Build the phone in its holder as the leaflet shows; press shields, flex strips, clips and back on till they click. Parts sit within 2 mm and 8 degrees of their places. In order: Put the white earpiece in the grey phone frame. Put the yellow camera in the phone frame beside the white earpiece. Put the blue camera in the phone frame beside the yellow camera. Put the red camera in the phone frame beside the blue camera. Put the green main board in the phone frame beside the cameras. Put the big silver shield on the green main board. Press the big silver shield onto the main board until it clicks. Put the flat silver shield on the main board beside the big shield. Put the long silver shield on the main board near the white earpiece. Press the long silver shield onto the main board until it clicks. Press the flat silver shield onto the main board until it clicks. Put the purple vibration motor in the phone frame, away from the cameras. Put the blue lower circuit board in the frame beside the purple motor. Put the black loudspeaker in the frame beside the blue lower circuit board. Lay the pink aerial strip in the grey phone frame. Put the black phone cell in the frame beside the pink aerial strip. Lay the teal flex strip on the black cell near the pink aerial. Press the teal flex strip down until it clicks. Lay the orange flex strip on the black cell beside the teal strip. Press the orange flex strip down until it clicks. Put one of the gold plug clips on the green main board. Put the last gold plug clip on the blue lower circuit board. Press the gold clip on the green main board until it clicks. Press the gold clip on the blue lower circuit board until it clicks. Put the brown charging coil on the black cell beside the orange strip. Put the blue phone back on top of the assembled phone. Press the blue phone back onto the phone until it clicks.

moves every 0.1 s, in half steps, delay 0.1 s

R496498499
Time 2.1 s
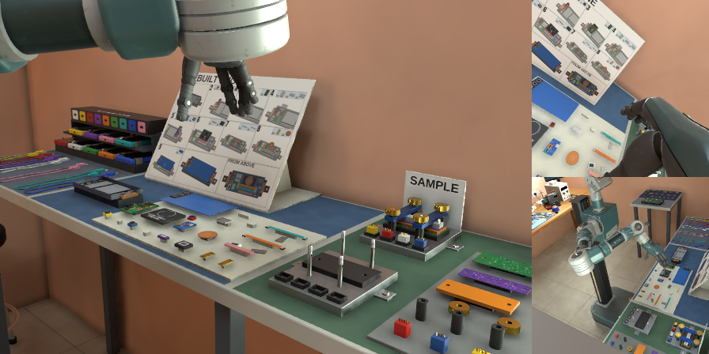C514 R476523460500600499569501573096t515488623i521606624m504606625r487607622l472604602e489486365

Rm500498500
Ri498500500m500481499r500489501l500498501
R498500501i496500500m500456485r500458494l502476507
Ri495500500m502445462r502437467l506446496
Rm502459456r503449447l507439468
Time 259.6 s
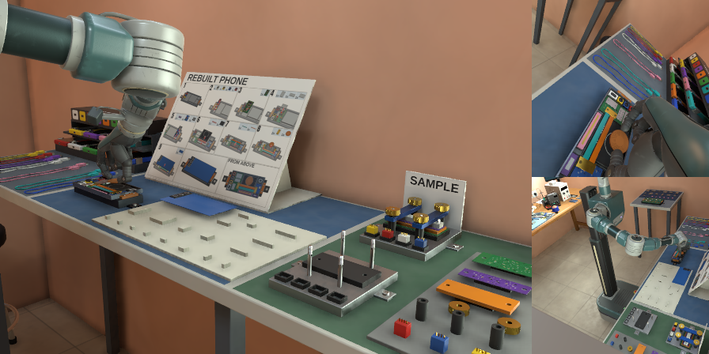C514 R416572527502600502426500567017t517524607i517568608m507545563r490543556l478542551e456502437

hold
R500498500
hold
R500498500
hold
R498500499
hold
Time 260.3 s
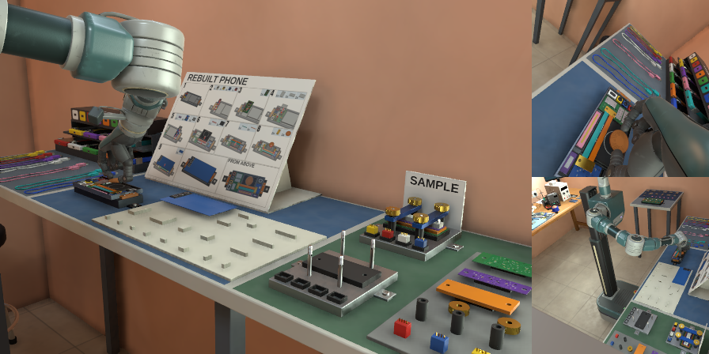C514 R417572528502600502426500567017t517524607i517568608m507545563r490543556l478542551e456502437

R498502499498500499500
R496506499
R494508498498500499500
R496510499
R498510499
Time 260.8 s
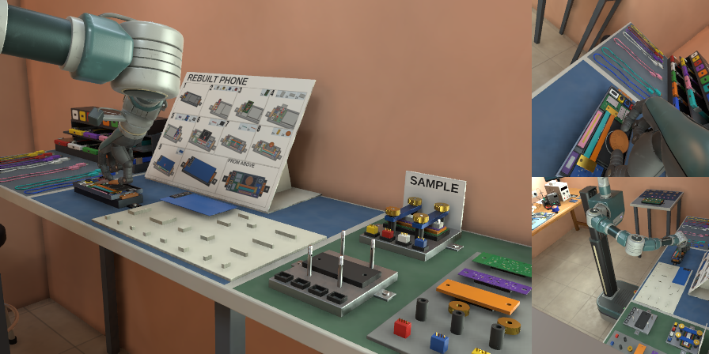C514 R417573527502600501426501567017t517524607i517568608m507545563r490543556l478542551e455503437

R498508499
hold
hold
hold
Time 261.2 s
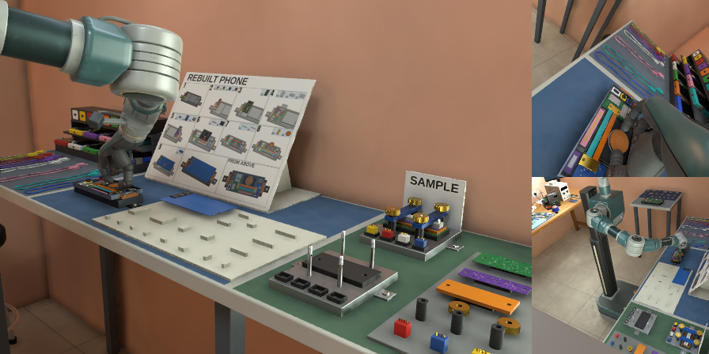C514 R417575527502600501426501567017t517524607i517568608m507545563r490543556l478542551e455504437

R498500499t500503499i500496498
Rt499500500i500499500
Rt500499500i500501500
Rt500498500i500502500
Rt500497500i500503500
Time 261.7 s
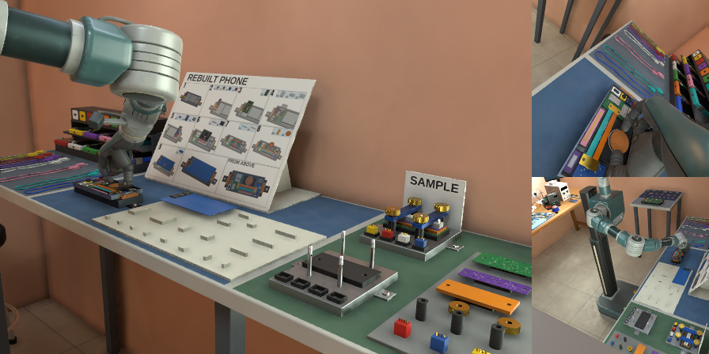C514 R417575527502600501426501567018t516524607i517568608m507545563r490543556l478542551e455504437

Rt500498500i500503500m500499505r500499502l500499501
Rm500498507r500498506l501498505
Rm500499507r500498504l500499504
R496496499m500500506r500498507l501499506e499490504
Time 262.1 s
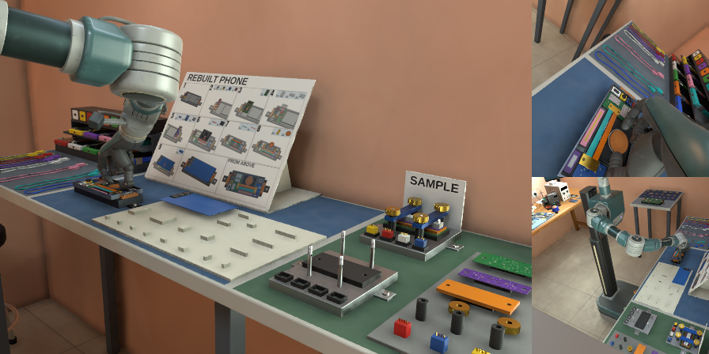C514 R417575527502600501426501567021t517521607i517572608m507543569r490542559l478540553e455504437

R496494499m500501504e499490504
R498486499t500501499r500499505l501499504
R498478499m500500502r500500502l500500502
R502472501
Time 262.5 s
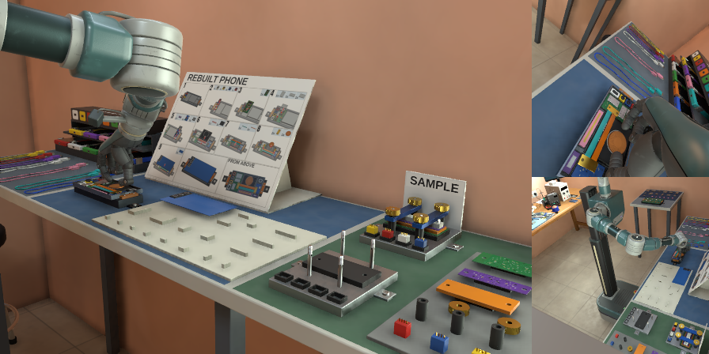C514 R417573527502600501426501567021t517522606i517572608m506544573r490540565l479539559e455502438

R505474504
R505482504
hold
R498498499
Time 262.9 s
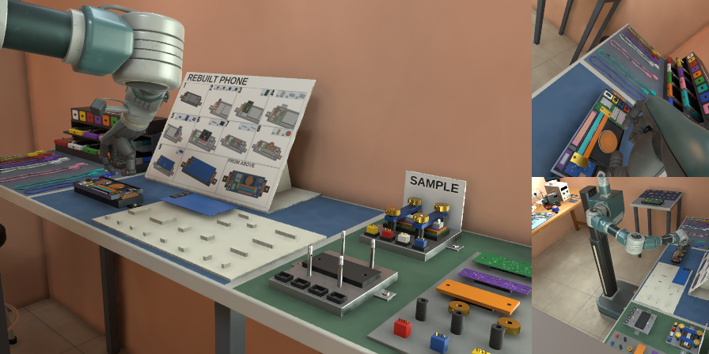C514 R418569528502600501426501567020t517522606i517572608m506543574r490540566l478539559e456499437

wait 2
R525494493t500505500i500494499
R555492485
R588498478498500501500
R604508473i500498500e514510467
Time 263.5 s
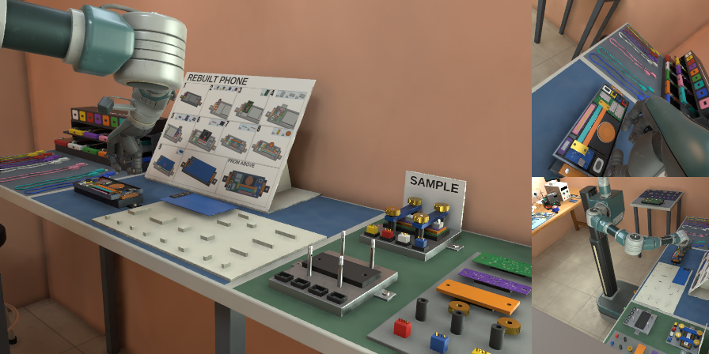C514 R424568527502600501426501567015t517526606i517567608m506543574r490540566l478539559e458500435

R606514473499502502500t501501500e512510472
R595516476t500499500
R570520481t500500499i500497499m500500499
R546520487498500499500t500501500i500499500m500501500
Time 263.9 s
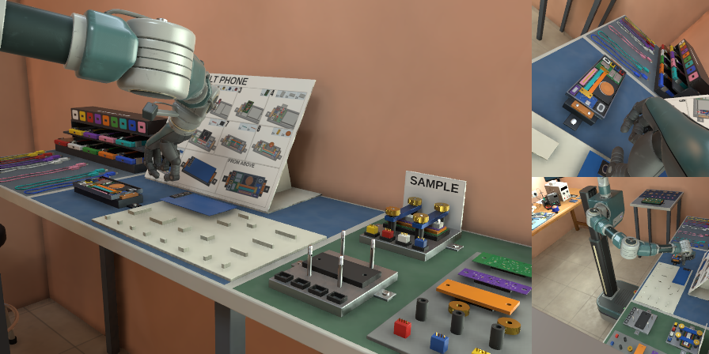C514 R446570521500600500426500568012t517527606i517566608m507543574r490540566l478539559e460502428

R521514494i500499500
R505504497t501504499i501497499m500500498r500500498l501500498
Rt500501500i500501500m499500500r500500501l501500500
Rr500500501
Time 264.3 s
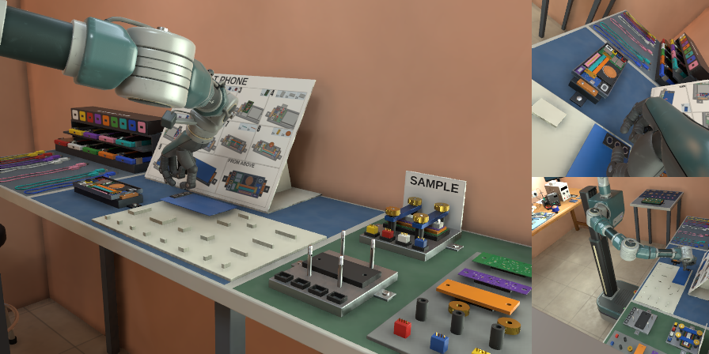C514 R453574519500600499426501568010t517529606i518564607m507544574r490540565l479539559e460504428

Rm500500501
Rt500499501l500500501
R496504501
R492514500
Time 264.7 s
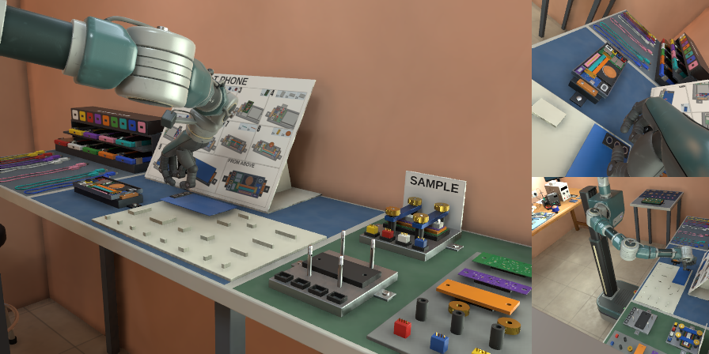C514 R453573519500600499426501568010t517529606i518565607m506544574r490540566l479539560e460504428

R490520499
R494520498
R496516499
R496510499
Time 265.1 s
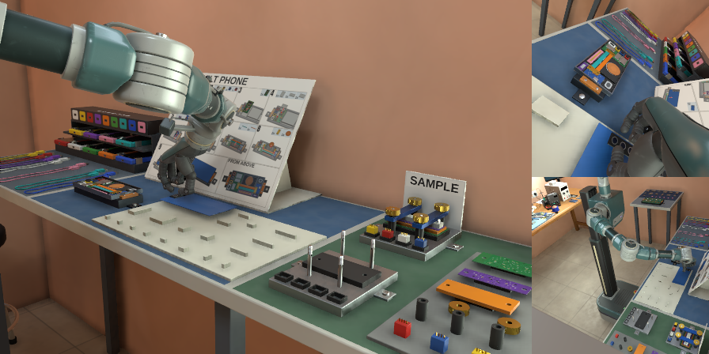C514 R452577519500600499426501568011t517529606i518565607m506544574r490540566l479539560e459506428

R498504501
hold
R496500499
hold
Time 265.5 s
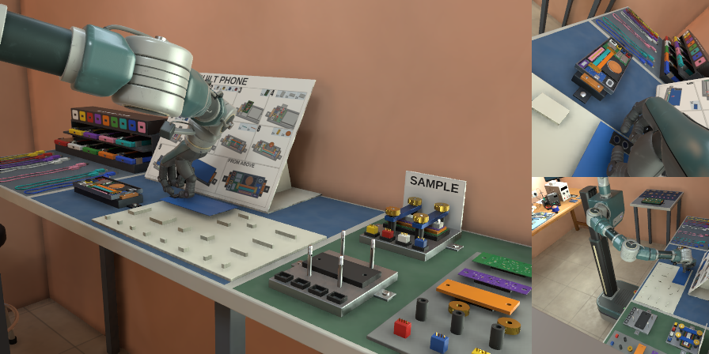C514 R452579519500600499426501568011t517529606i518565607m506544574r490540566l479539560e459507429

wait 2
Rt500503500i500498500
Rt500505500i500495500
hold
Ri500500501
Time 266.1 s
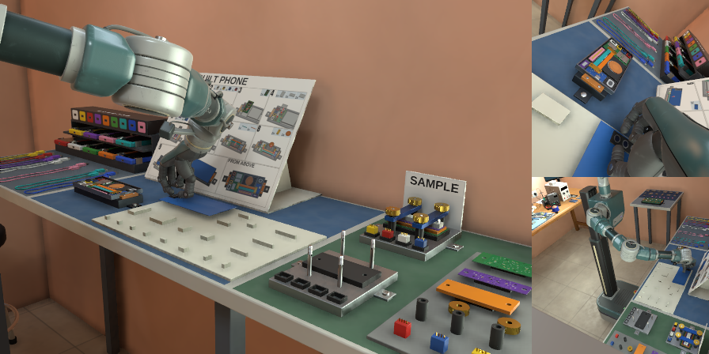C514 R452579519500600499426501568008t517531606i518564608m506544574r490540566l479539560e459507429

Rt500500499i500499499r500500499l500500499
Rt501502498i501496498m500500498r500500497l500500498
R498498499t501503497i501494496m500500497l500500497
R498494499i501495498m500500497r500500497
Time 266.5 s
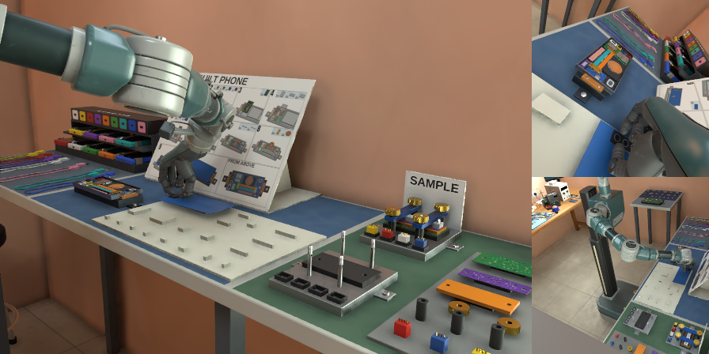C514 R452579519500600499426501568006t517532606i518562608m506544573r490540565l479539559e459507429

R498488499t500506498i501494498m500500497r500500497l501501497
R496482499m500500497r500500497
R496476499m500500497r500500497l501501498
R496474499t500507497m500500497r500500497l500500498
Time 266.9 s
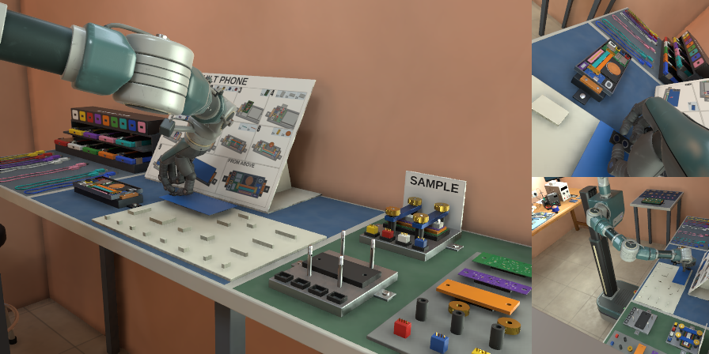C514 R452577519500600499426501568006t518532607i518561607m506544569r490540561l479540555e459506428

R498476499e504484501
R498486499m500500497r500501497l500500498
hold
hold
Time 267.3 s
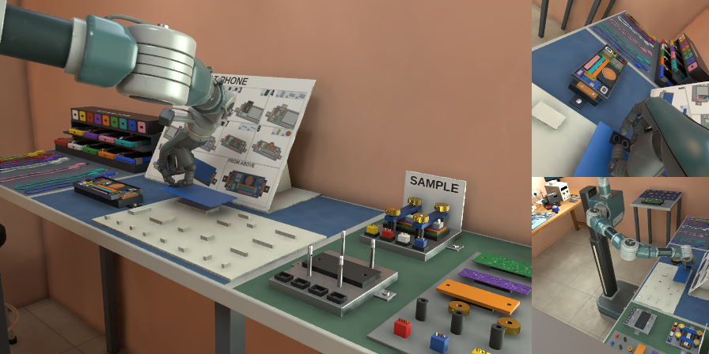C514 R452572519500600499426501568006t517532607i518561607m506544566r490540558l479540553e460503428

Rm500501498r499501499l500501499
hold
hold
Rr500502499l500501499
hold
R496498499
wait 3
R469482514500502500500
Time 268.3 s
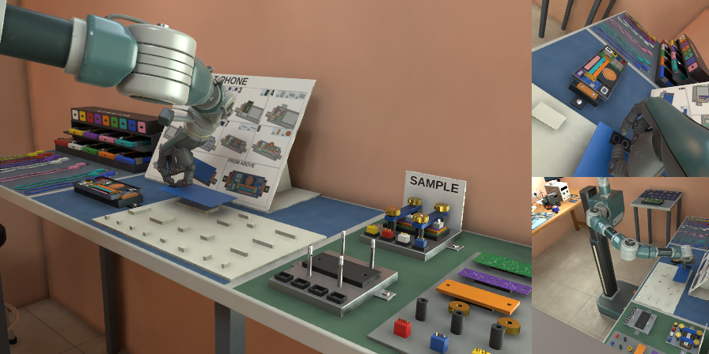C514 R452573519500600499426501568007t517532607i518561607m506545563r490543556l478542551e461503427

R438468527
R404468542e485480537
R385480551500502500500e475484549
R375488555498504499500e465488561
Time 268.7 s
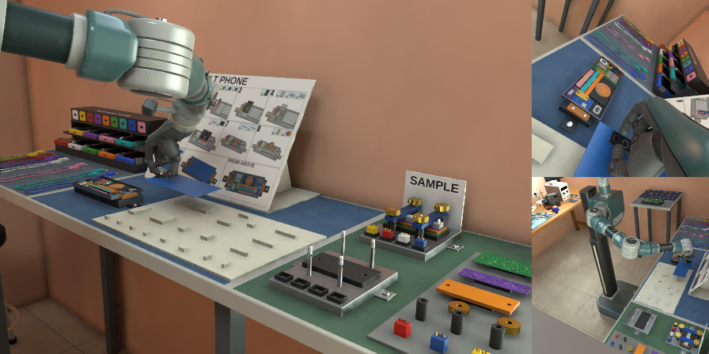C514 R440568524500600499427501568007t517532607i518561607m506545563r490543556l478542551e459501431

R377494555e458492565
R385500551e452500563
R399508545500502500500e452504557
R424520531e458512544
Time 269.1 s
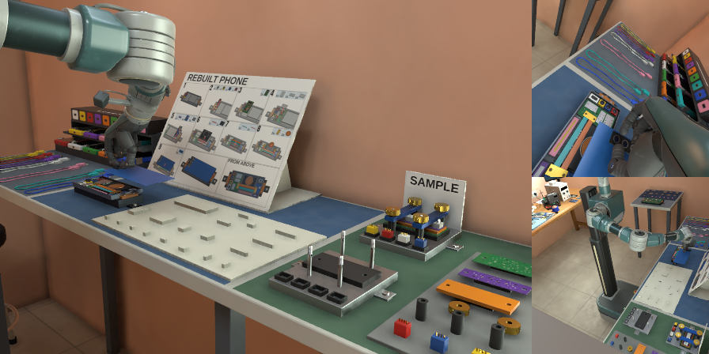C514 R415567536500600498428502569007t517532607i518561607m506545563r490543556l478542551e451499445

R448528522e466516530
R472520510
hold
hold
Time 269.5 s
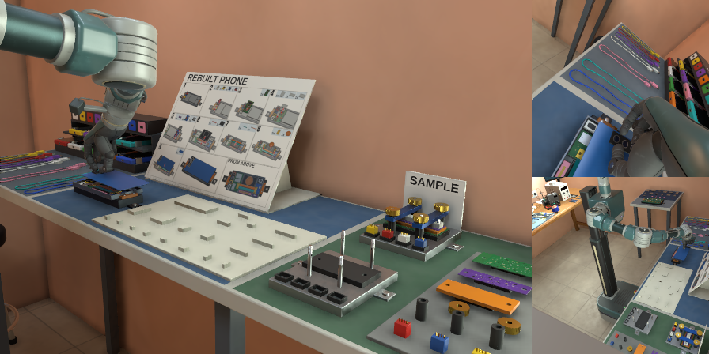C514 R403571542500600498429502570007t517532607i518561607m506545563r490543556l478542551e444501452

hold
hold
hold
R483502489501500498500
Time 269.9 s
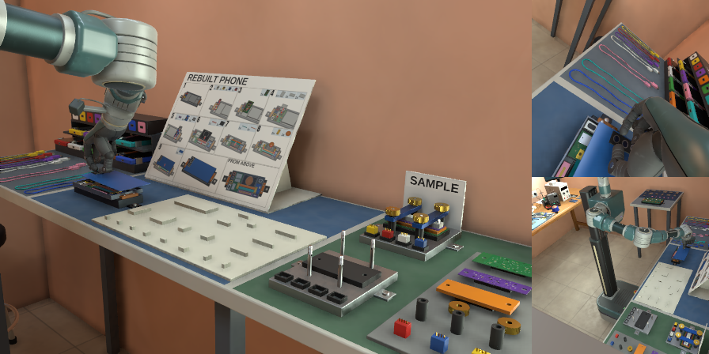C514 R403571542500600498429501570007t517532607i518561607m506545563r490543556l478542551e444501452

R468504480
R475506486
R489508495
R496510499
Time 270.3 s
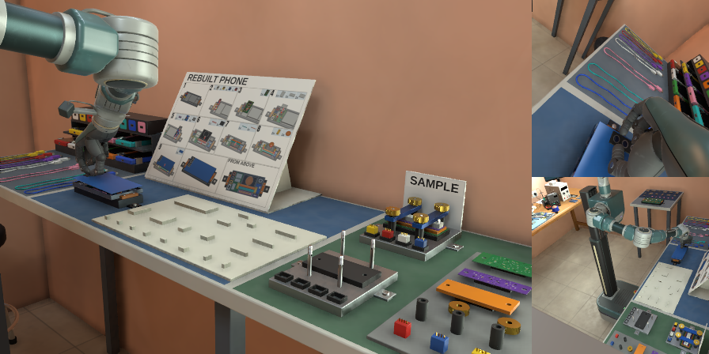C514 R399572539501600499429502570007t517532607i518561607m506545563r490543556l478542551e445500451

R498510499
R498508499
R498504501t501508496i501495498
hold
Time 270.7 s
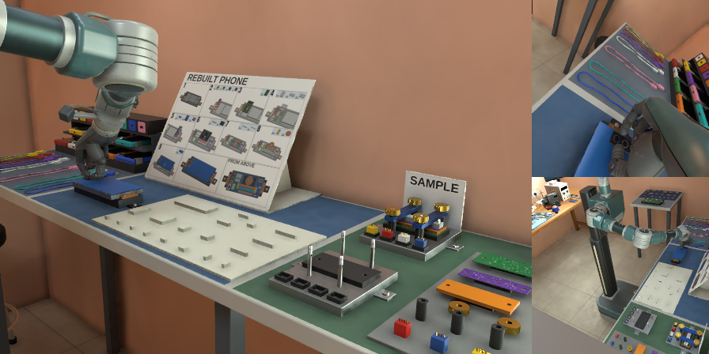C514 R399574539501600498429502570007t517532607i518561608m506545563r490543556l478542551e444502451

hold
R496502499
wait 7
Rt500504498i500497499
Rt500500501i500499500
Rt500499500i500501500
Rt500498500i500502500
Rt500497500i500503500
Ri500503500
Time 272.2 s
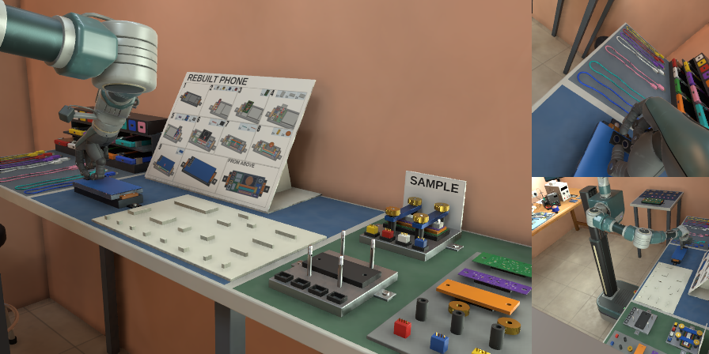C514 R399574539501600498429502570008t517530607i518562607m506545563r490543556l478542551e444502451

Rt500498500i500503500
Ri500501500
R498498499
R498494499t500499501
R498486499
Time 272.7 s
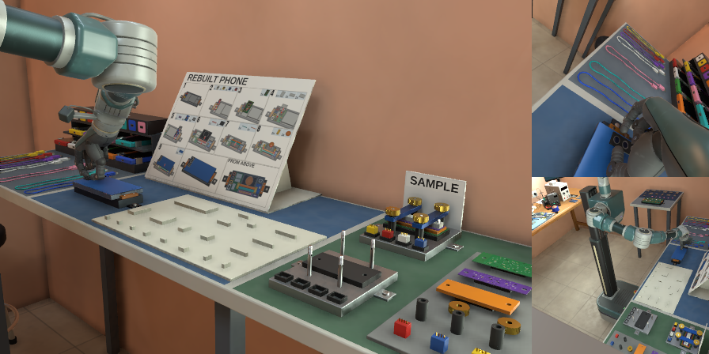C514 R399575539501600498429502570011t517528606i518565608m506545563r490543556l478542551e444502451

R500476500t500501500m500499504r500499502l500500502
R502472501i499500500m500500506r500498506l501498505
R506474502m500500506r500499504l501497506
R508482502m500500506r500497504l500499503
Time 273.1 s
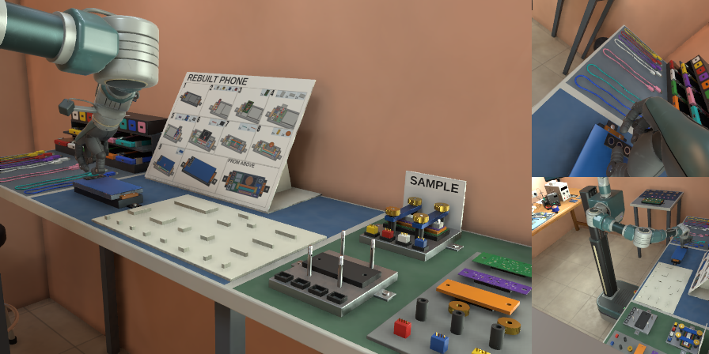C514 R399570539501600499429502570011t518529607i518565608m506544567r490542558l478542553e445500451

Rm500499505r500498504l500500502
Rl500500502
hold
Rm500500501r500500502
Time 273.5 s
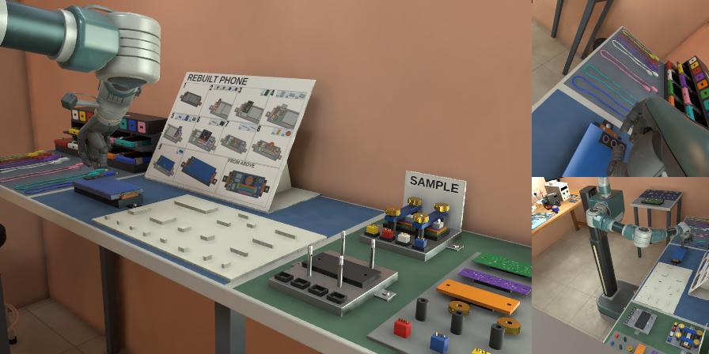C514 R401568540501600498429502570010t518529606i518565608m506543573r490539564l478540557e445499451

R502498494t500505500i501495500r500501502l501499502
R510498486
R523502473500498500500i501495500e521496479
R530508463t500502500i500495500
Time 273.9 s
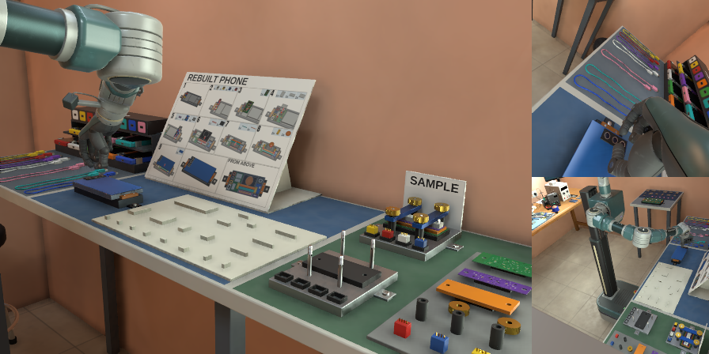C514 R402568538501600498429502570004t518533607i518561608m507543574r490540566l479539560e447499450

R533512460i500495500
R530514461502500501500t500501500i500495500
R524514468t500503500i501495500
R517514478t500503500i501495500
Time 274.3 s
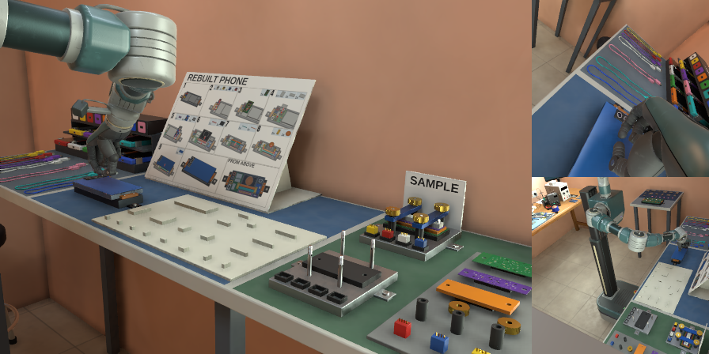C514 R410571530501600499428501570000t518535607i519555608m507543574r490540566l479539560e453499442

R508514488t500504500
R502514494
R499516498t500504500
R499518498t500505500
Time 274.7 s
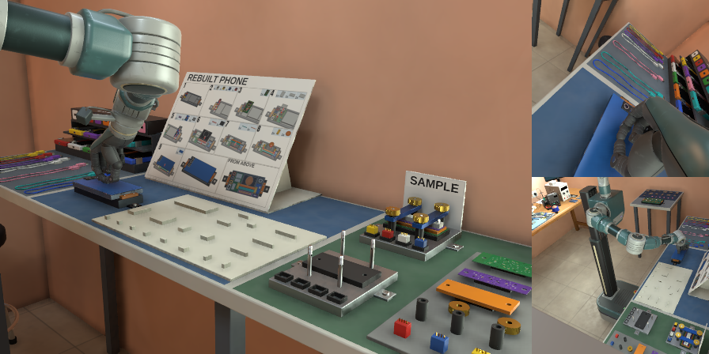C514 R412574527500600499428501569000t518538607i520551608m507543574r490540566l479539560e455501439

R499518498t500501499i500499499
R499526496t500503498i500496498m500500499r500500499l500500499e496512501
R500534494t501505496i501493497m500500497r500500497l500500497e496512501
R502540492t501507496i501493497l501500497
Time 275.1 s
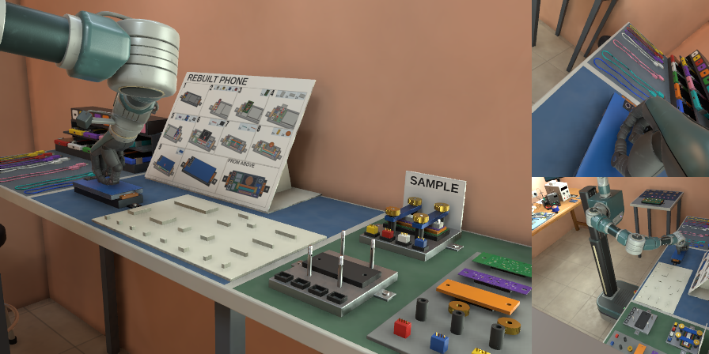C514 R411575527500600500428500570000t517540605i519551606m507543573r490540566l479539559e454502439

R503540490m500500497r500500497
R503540490t501507498m500500497r500500497l501501497
R503532490m500500497r500500497
R502518494m500500497r500500497l500500498
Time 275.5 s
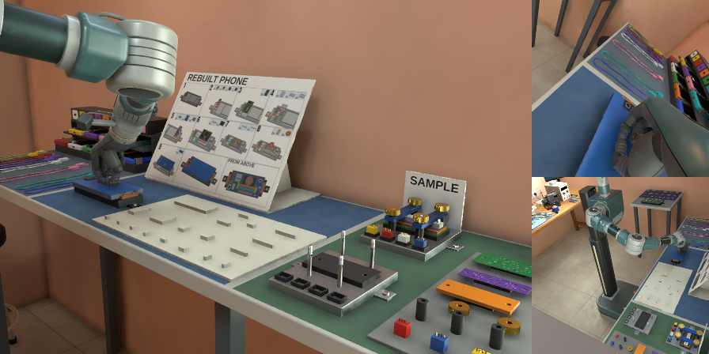C514 R411575528499600501428499570000t517539604i520551604m507543569r490540562l479540555e454503439

R499506496m500500497r500500497l500500498
R499496498m500500497l500500498
R499490498m500500497r500501497l500501498
R498484499t501507497m500500497
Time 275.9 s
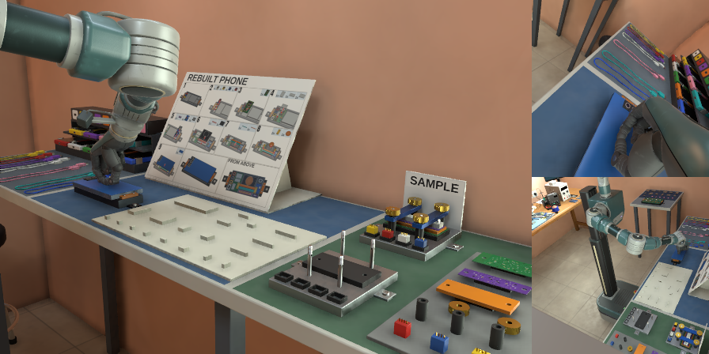C514 R412575527500600499428501569000t517540605i520550606m507544566r490540559l479540553e454502439

R496484499m500501498l500501499
R496490499r499501499l500501499
Rm500501499
Rr500501499l500501499
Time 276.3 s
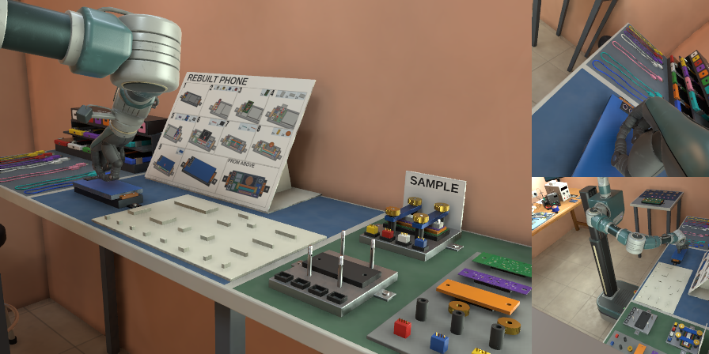C514 R412572527501600499428501569000t517540606i520550607m507544563r490541557l478541551e455500439

Rt501506497i501494497m500501499r500501499
Rt500501500i500499500m500501499r500501499l500501499
Rm500500502r500501501l500500501
Rt500501499i500500499m500499503r500500502l501499502
Rm500499504r500500503l501498503
Rm500499503r500499503
Rm500500503l500499502
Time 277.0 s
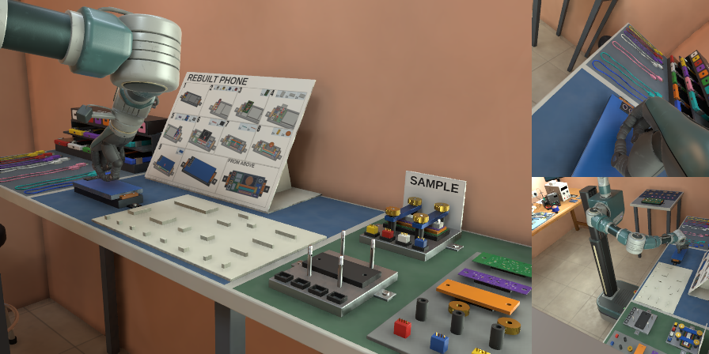C514 R412572527501600499428501569000t517539606i519551607m507544565r490542558l479541553e455500439

hold
R500482494t501496506i499504506m500500502r500500501l500500501
R504460487t502475518i496525519m499499503r500500502l501499502
R511430478t498455518i494549517m499499504r500500504l501499504
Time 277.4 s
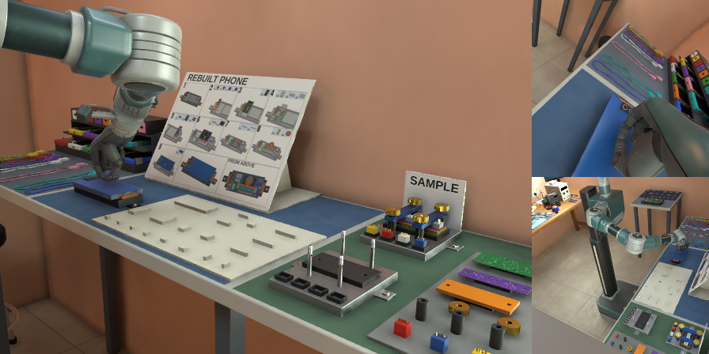C514 R412571527500600499428501569000t517539607i519552608m507544568r490541560l478540554e455500438

R513410470t499459510i497548507m500499504l500499504e526452470
R514404469t497472500m500500504l500500503e524448468
R511412472t499487497i502510497r500500502e522450469
R507430477e514462475
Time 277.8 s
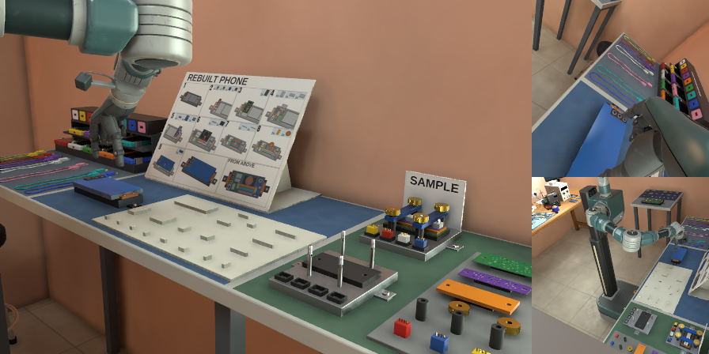C514 R415554521501600500428501570065t516493624i514604624m506543573r490541564l479539559e461490432

R505450485t500498499i501500500e510476482
R502470492r500499501
hold
hold
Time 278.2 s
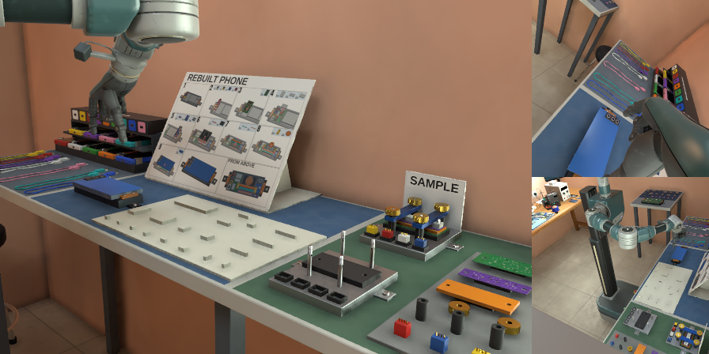C514 R417543518501600500428501570072t516488623i516606623m506543574r490541565l479539559e463483427

hold
hold
hold
hold
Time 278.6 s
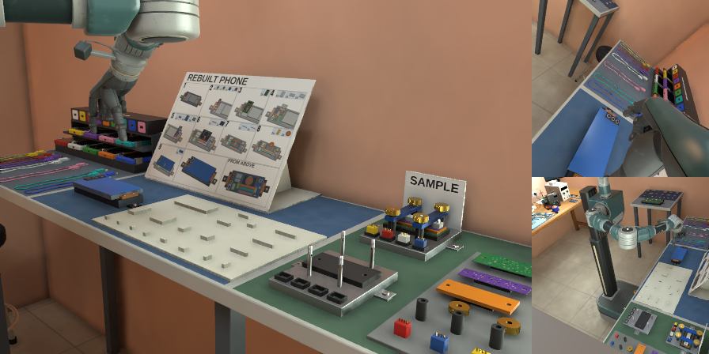C514 R417543518500600499428501570072t516487623i516606623m506543574r490540566l479539559e463483427

hold
hold
hold
hold
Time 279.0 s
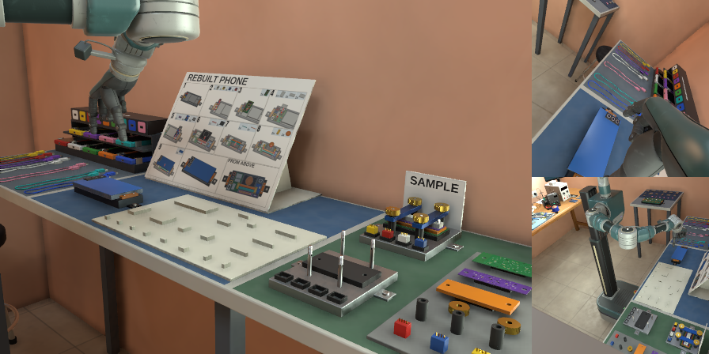C514 R417543518500600499428501570072t516487623i516606623m506543574r490540566l479539559e463483427

done
